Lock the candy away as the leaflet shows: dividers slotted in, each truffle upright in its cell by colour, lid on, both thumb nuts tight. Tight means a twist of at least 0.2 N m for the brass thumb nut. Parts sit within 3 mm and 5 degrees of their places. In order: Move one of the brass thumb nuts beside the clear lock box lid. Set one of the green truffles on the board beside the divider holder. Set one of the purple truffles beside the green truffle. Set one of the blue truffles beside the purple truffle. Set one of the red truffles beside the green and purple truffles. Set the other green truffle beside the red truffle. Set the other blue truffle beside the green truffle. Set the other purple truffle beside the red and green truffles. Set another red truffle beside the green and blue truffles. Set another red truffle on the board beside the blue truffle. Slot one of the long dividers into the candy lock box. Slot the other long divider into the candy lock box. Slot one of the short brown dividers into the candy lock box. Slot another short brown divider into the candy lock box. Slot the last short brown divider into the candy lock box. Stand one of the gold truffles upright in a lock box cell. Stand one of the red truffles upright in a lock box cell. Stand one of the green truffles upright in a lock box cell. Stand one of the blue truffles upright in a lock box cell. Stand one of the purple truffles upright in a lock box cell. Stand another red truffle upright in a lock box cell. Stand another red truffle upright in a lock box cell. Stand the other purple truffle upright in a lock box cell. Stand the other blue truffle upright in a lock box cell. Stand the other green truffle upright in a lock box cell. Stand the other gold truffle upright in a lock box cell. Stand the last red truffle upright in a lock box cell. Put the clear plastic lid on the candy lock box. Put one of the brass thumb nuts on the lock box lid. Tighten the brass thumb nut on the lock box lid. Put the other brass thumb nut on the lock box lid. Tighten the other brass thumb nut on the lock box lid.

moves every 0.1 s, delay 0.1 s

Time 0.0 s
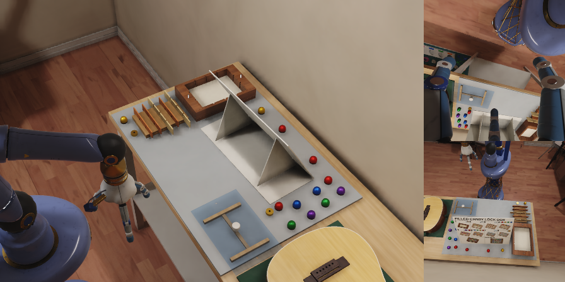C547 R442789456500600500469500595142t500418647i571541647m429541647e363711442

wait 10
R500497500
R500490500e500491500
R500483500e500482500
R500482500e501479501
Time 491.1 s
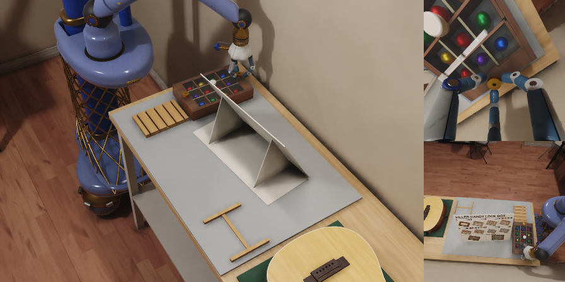C547 R528839656500600500548500588032t500476646i520512646m480512647e458735660

R500500500500446500500
R500500500500445501500e498503489
R500500500500446501500
R500500500500446500500
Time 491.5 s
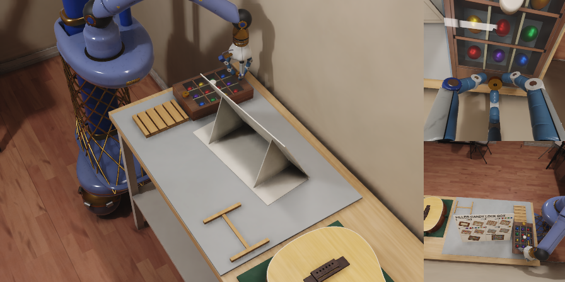C547 R528839656500600500467500594032t500476646i520512646m479512647e457737655

R499499499500446500500
R499499500500446500500
R500500501500460500500
R500500500500483500500
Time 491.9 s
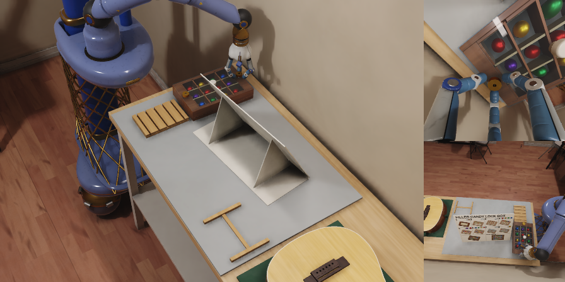C547 R528839656500600500412500548032t500476646i520512646m479512647e456738650

R500500500500496500500
R500500500
Rm501500500
R500500501t500504500i496498500m504497500
R499500502
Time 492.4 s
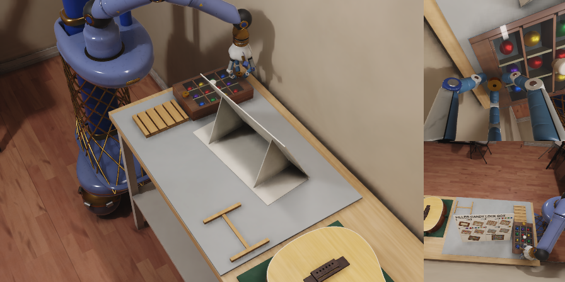C547 R528839656500600500406500534032t500476646i520512646m480512647e456739649

Ri496497500m504497500
Rt500504500i496497500m505497500
R500499500500515500500t500504501i496497500m501500500
R500499500500537500500i499500500
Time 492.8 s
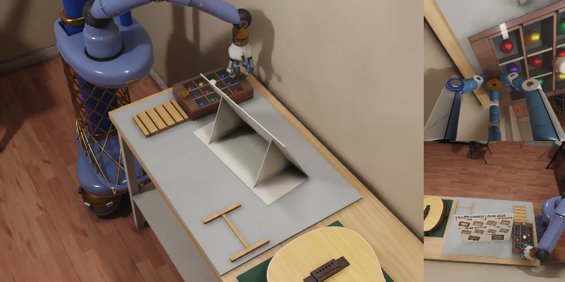C547 R528839657500600500407500537023t500481646i517509647m483509647e456738649

R500500500500550500500t500502498i494498497m506496497
R500500500500554499500t500507496i488495494m513492494
R500500500500555499500t500512493i482491490m518489490
R499499500500555500500
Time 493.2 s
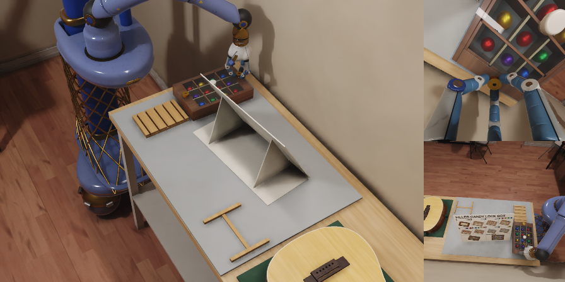C547 R528840657500600500458500591020t500481646i516509647m485508647e457736655

R499499500500555500500m516491491
R499499501500554500500
R499499501500554500500
R499499501500555500500
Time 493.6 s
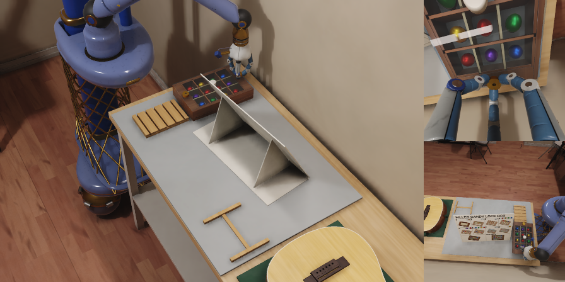C547 R528840657500600500529500596019t500482646i515508646m485507646e457735660

R499499501500554500500e503498518
R499499501500554500500
R499499502500555500500
R499499502500554500500
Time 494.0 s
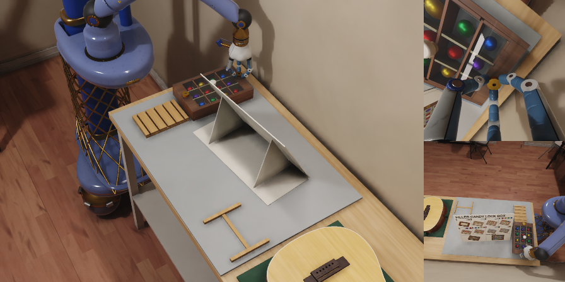C547 R528840656500600500595500532019t500482646i515509646m484507647e459734668

R500499502500554500500
R500499502501555500500
R500499502500554499500
R500499502500554500500
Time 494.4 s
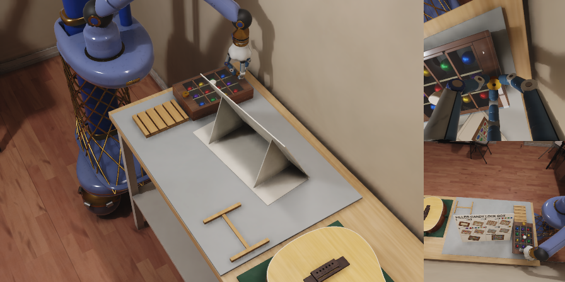C547 R528840656500600500592500461019t500482646i515509646m484507647e460734673

R500499502500540500500
R500499502500517500500
Rm517493491
hold
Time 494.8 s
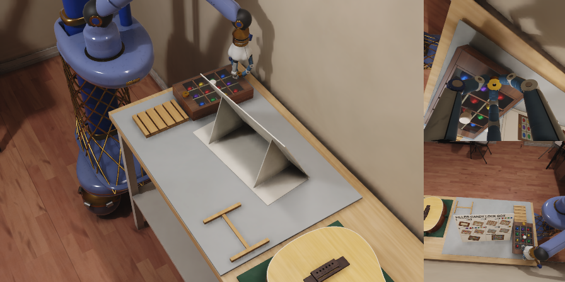C547 R528840656500600500556500417019t500482646i515509646m484508647e461735677

R500500500500500500500
hold
hold
hold
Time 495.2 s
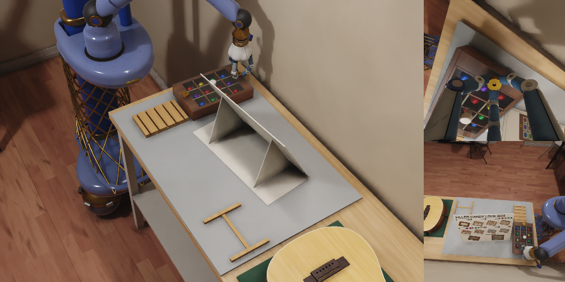C547 R528840656500600500555500417019t500482646i515509646m485508646e461735677

hold
R500500500500500500500
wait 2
Ri485491491
Rt500508497i490494495m511495495
Rt500502499i497498499m503499499
Rt500499500i500501500m499500500
Rt500499500i501501500m499501500
Rt500498500i501501500m498501500
Rt500498500i502501500m498501500
Rt500497500i503502500m497502500
Rm498501500
Rm498502500
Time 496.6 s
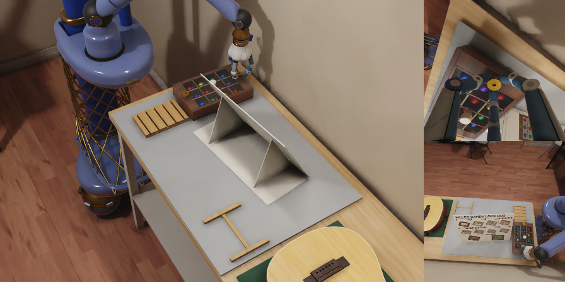C547 R528840656500600500555500417026t500478646i518510647m481509647e461735677

hold
R500499500500493500500t500499500i501501500
R500499501500471500500
R500499501500453500500
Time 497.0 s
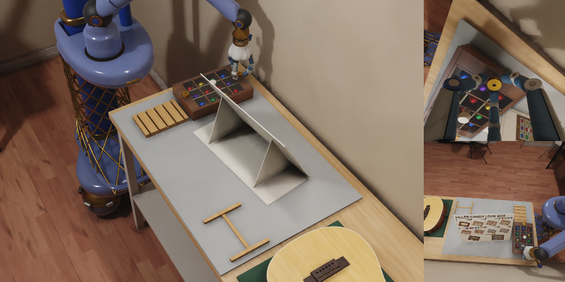C547 R528840657500600500571500429031t500476646i520512647m479511647e460735675

R500499501500446500500m500501500
R500499500500446500500
R500500499500446500500
R500500500500445500500
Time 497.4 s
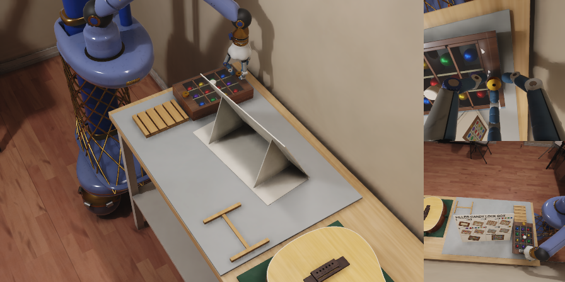C547 R528840657500600500600500504032t500476646i521512647m480512647e459734669

R500500500500445501500
R500499500500446501500
R500500500500446500500
R499500500500446500500
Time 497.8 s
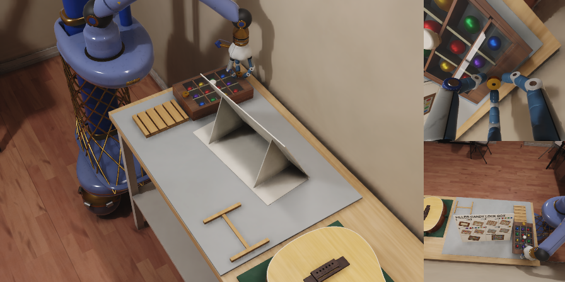C547 R528839657500600500571500570032t500476646i521512647m480512647e458734664

R499500500500445500500
R500500500500446501500
R500500500500446501500
R500500500500446500500
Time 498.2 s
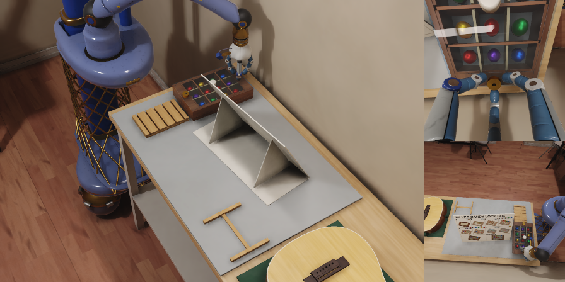C547 R528840657500600500496500600032t500476646i521512647m480512647e457736657

R500500499500446500500
R500499499500446500500e498504489
R500500500500445500500
R499500500500452500500
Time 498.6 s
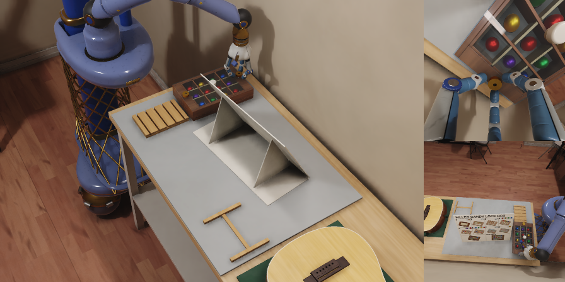C547 R528839657500600500423500564032t500476646i521512647m480512647e456738651

R499500500500474500500
R500500500500493500500
hold
hold
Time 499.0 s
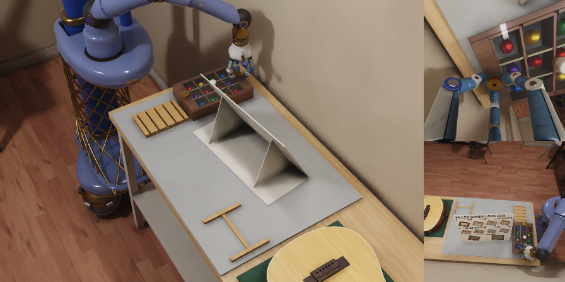C547 R528840657500600500406500534032t500476646i521512647m480512647e456739648

R499500501t500503501i497498500m504497500
Rt500504501i496497500m505497500
R500499501t500505500i496497500
R500499500500504500500t500506500i495497500m505497500
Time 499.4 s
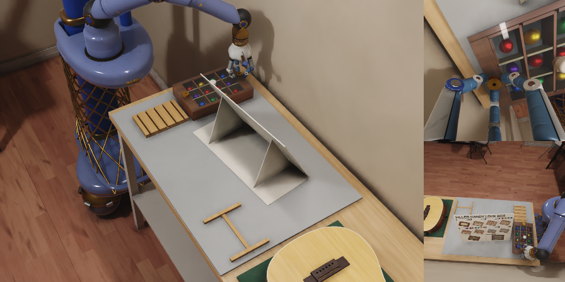C547 R528840657500600500406500534025t500479647i518511647m483510647e456739648

R500500500500523500500t500504500i495497500m505497500
R500500501500544500500t500502499i498499499m502499499
R500500501500553500500t500506497i492496496m508495496
R500500501500554500500t500512494i485494492m513491492
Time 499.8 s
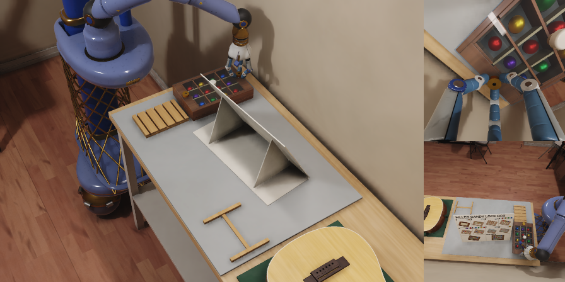C547 R528840657500600500430500572022t500480648i517508648m485509648e456738651

R500500501500554499500t500515493i482492490m516489490
R500499501500555499500
R500499501500554500500i483494491
R500499501501554500500
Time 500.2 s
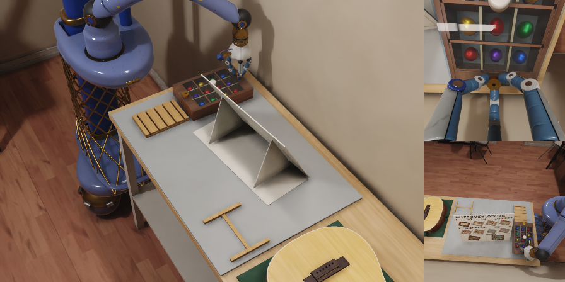C547 R528840657500600500507500600019t500481647i516507646m486508647e457736657

R500499501501555500500
R500499501500555500500
R500499501500555500500
R499499502500554500500
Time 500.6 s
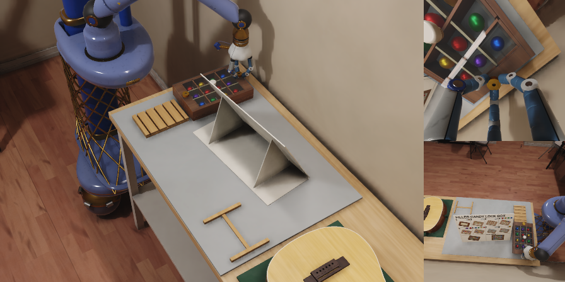C547 R528840657500600500585500553019t500481647i516507646m485508647e458734664

R499499502500554500500e503498519
R500499502500554500500
R500499502500554500500
R500499501500554499500
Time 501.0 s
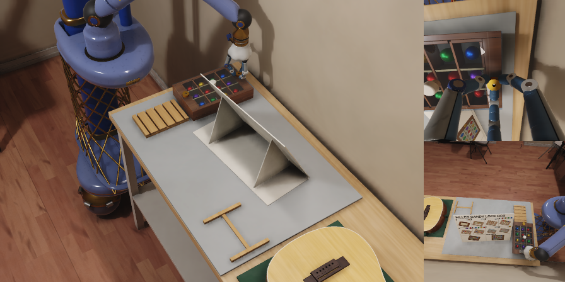C547 R528840657500600500599500483019t500482647i515508646m484509647e459734670

R500499502500554499500
R500499502500551500500
R500499502500532500500
hold
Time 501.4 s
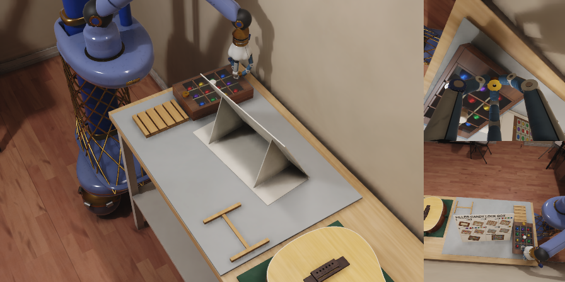C547 R528840657500600500559500419019t500483646i515509646m484509647e461735676

R500498501
hold
Rt500509496i488495495m513491493
Rt500503499i496498499m505497498
Rt500499500i501500500m499500500
R500499501t500499500m499500500
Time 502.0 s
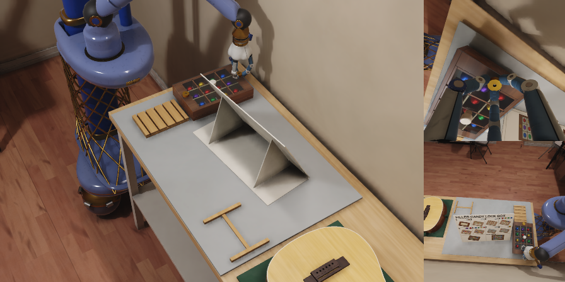C547 R528840657500600500556500417021t500482647i515510647m483510648e461734677

Rt500498499i502501499m499500499
Rt500497499i502501499m499500499
Rt500495500i504502500m497502499
Rm497502499
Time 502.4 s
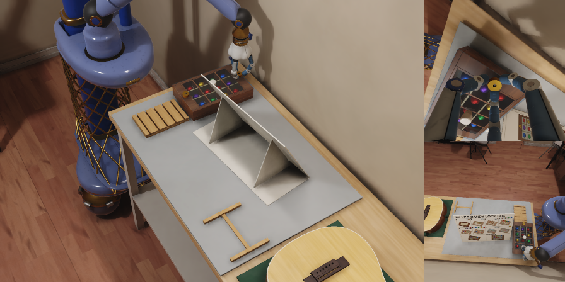C547 R528840657500600500556500417027t500479646i518511646m481511647e461734677

hold
Rm499500500
R500500500500497500500
R500500500500477500500i501500500
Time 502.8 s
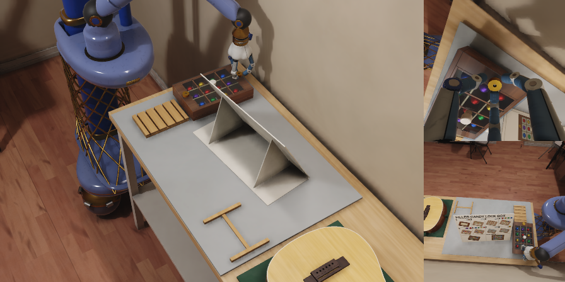C547 R528840657500600500557500418032t500477646i520512646m479513647e461734677

R500500499500456500500t500499500
R500499499500448500500m501500500
R500499500500446501500
R499500500500446501500
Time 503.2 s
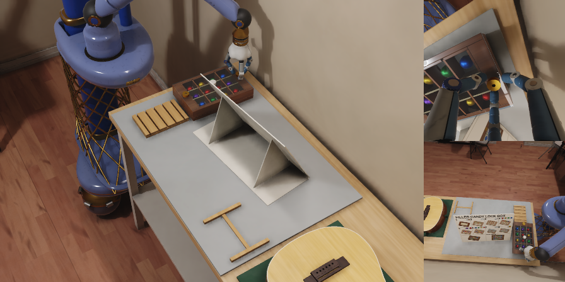C547 R528840657500600500598500479032t500476646i521512646m479512647e459734671

R499500500500445500500
R500500499500446500500
R500500500500446500500
R500500500500446500500
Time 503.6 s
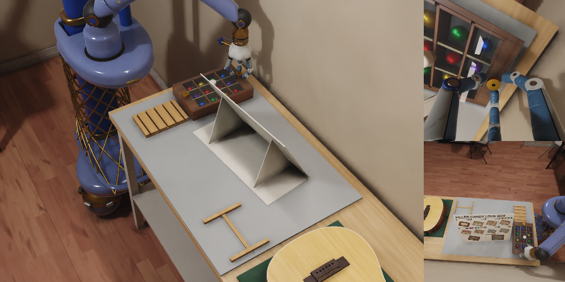C547 R528840657500600500581500559032t500476646i521512646m479512647e458734664

R500499500500445501500e498502489
R500500500500446501500
R500500500500446500500
R499500499500446500500
